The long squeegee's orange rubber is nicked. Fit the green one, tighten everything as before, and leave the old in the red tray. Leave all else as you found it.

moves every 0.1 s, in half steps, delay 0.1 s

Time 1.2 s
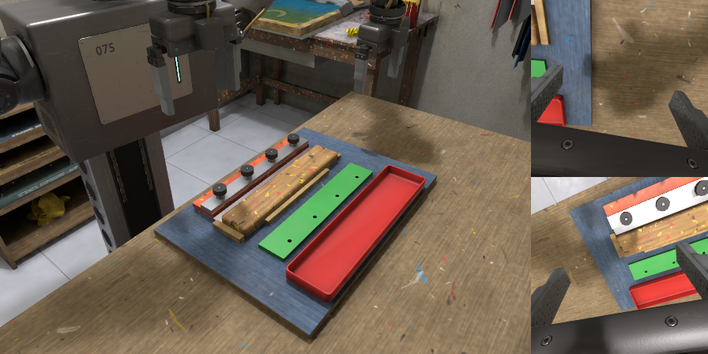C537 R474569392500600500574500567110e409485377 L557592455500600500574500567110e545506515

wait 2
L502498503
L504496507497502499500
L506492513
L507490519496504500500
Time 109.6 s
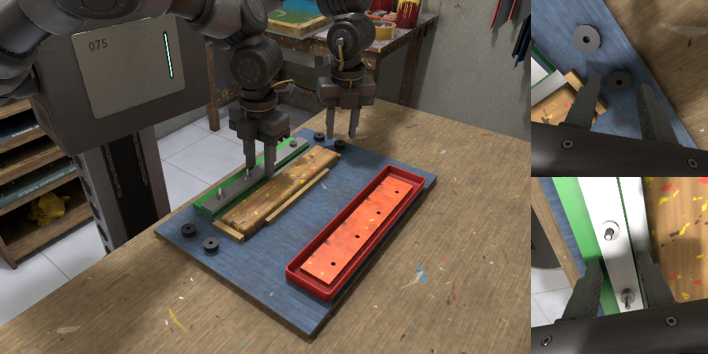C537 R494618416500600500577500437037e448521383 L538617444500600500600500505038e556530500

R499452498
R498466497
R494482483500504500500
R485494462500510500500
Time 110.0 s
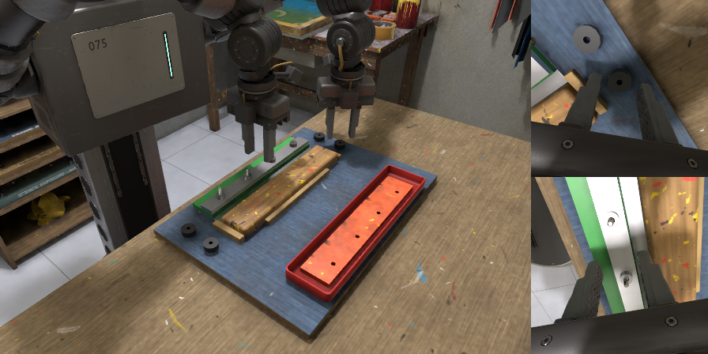C537 R494610415500600500577500436037e445515383 L538617444500600500600500505038e556530500

R473500436500514500500
R463500412500516500500
R457500399500518500500
R455500396500518500500e441494431
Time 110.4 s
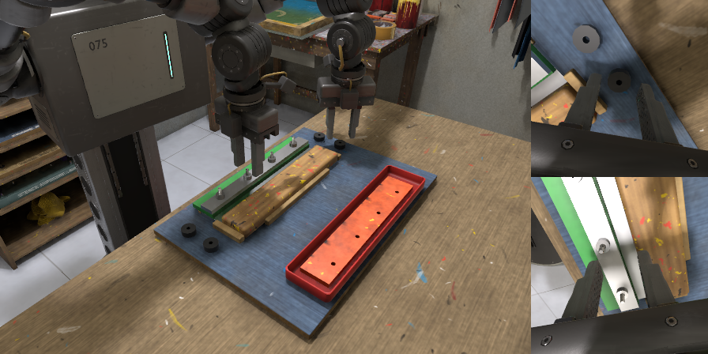C537 R488610401500600500570500429037e439514374 L538617444500600500600500505038e556530500

R455502396500516500500e439496435
R458502397500516500500e440500439
R459514403500518500500e449510442
R465530416500516500500
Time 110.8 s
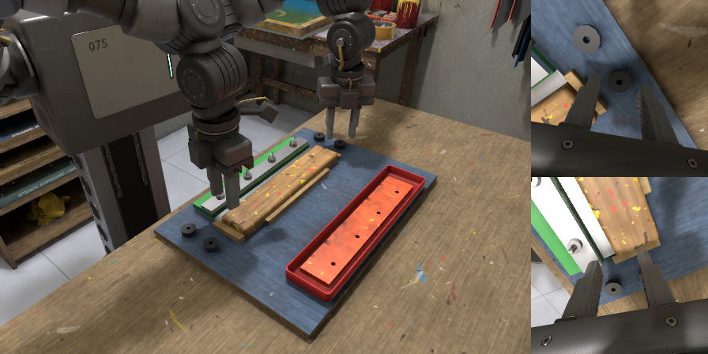C537 R479610379501600500561500421037e426514359 L538617444500600500600500505038e556530500

R474538441500512500500
R486532466498508501500
R495518489498504501500
R501506497
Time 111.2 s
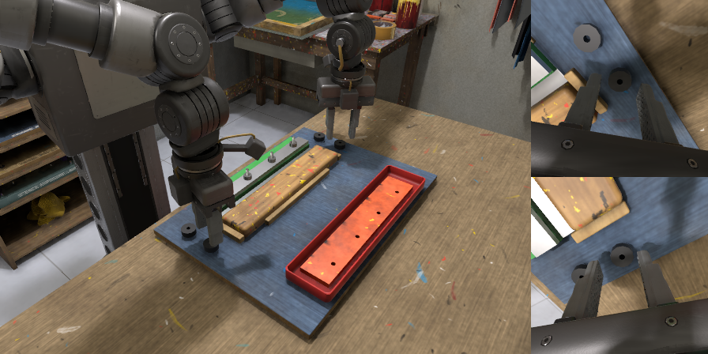C537 R474617368500600500554500416037e420519351 L538617444500600500600500505038e556530500

hold
hold
R499504498 L499504498
R499510498 L501510497
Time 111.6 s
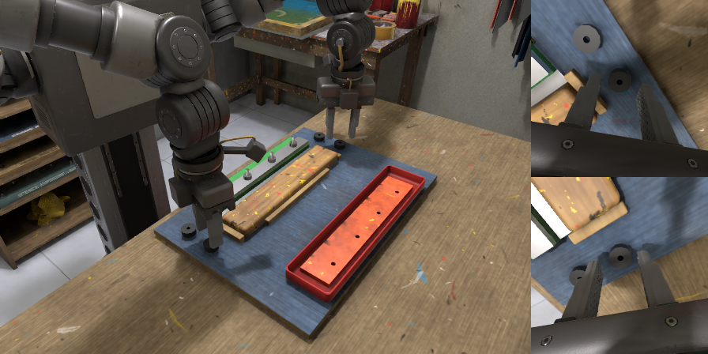C537 R474617368500600500554500416037e421519351 L538617444500600500600500505038e556530500

R500522500 L502522499
R502530499 L500528500
R502526499 L500526500
R500516500 L499516498
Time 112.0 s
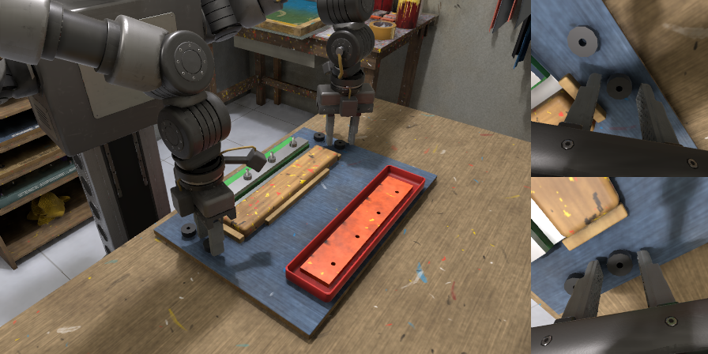C537 R474622368500600500554500416037e422522350 L538622444500600500600500505038e557532499

hold
hold
hold
R500500500500500500463 L501500502500498500462
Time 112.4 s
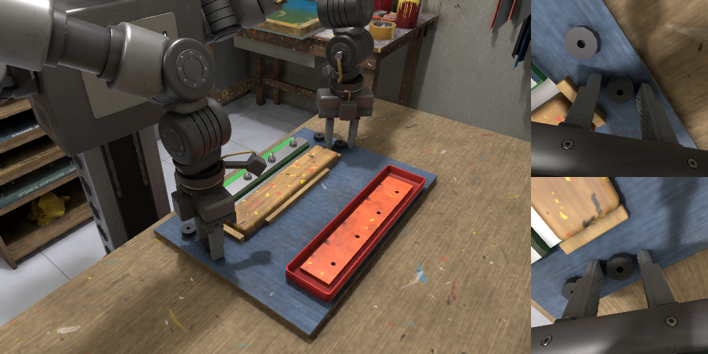C537 R474624368500600500554500416037e423523349 L538623444500600500600500505038e558533498

hold
L500500500
hold
hold
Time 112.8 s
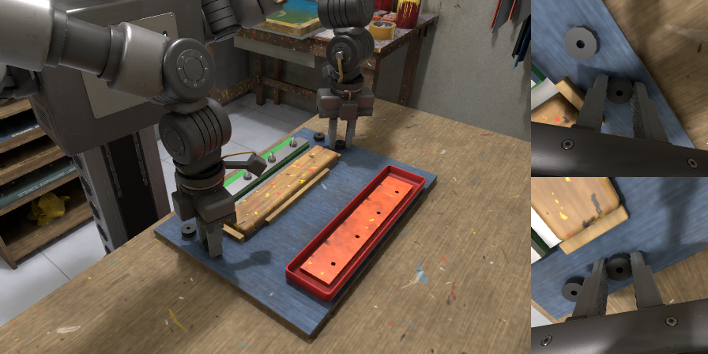C537 R474624368500600500554500416024e423523349 L538624444500600500600500506024e558533498

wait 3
R500492500 L500492500
R500480500 L500480500
R500456500 L500458500
R498438501 L498438501
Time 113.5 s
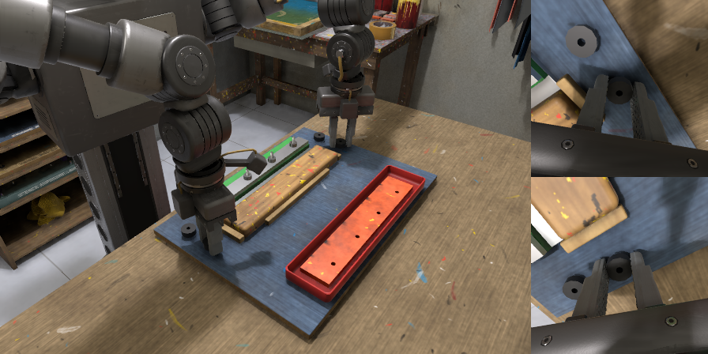C537 R474622368500600500554500416024e422522349 L538622444500600500600500506024e557532499

R499434506 L494434499e476448511
R500446514 L488444493e472444501
R499470532 L473468484e476458482
R502488551 L458488475
